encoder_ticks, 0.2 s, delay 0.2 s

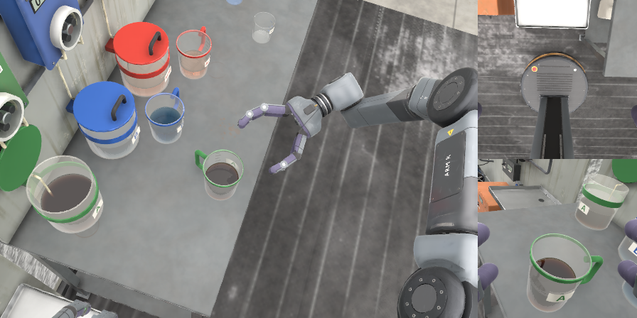R joints 26 95 -98 72 30 84 101, 391 -618 209, 61 75 -27, 79 -55 27, 126, tips 22 -72 176, 22 73 176, -22 72 176, -22 -72 176. L joints 96 30 -83 94 -84 100 -25, 535 -12 460, 0 0 -100, 0 -100 0, 151, tips 22 88 176, 22 -88 176, -22 -88 176, -22 88 176. Torso joints 852. Camera 368 -57 1173, 6 -46 -88, -95 -31 10
2343,3131,930,2866,2384,3003,3200,126,22,-72,176,22,73,176,-22,72,176,-22,-72,176,3144,2387,1103,3113,1095,3181,1761,151,22,88,176,22,-88,176,-22,-88,176,-22,88,176,852

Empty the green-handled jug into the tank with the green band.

2306,3098,882,2907,2564,3000,3222,126,22,-72,175,22,72,176,-22,72,176,-22,-72,176,3144,2387,1103,3113,1095,3182,1761,151,22,88,176,22,-88,176,-22,-88,176,-22,88,176,852
